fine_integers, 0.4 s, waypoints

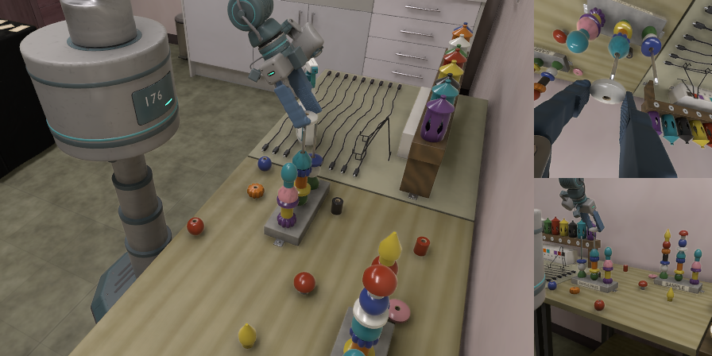R 556 64 290, 57 7 -82, -3 100 6, 50. Base. Camera 829 -688 731, -36 69 -62, 89 46 0
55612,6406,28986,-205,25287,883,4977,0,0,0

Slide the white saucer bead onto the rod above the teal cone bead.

55412,6348,25888,-208,25293,866,3991,1,4,1
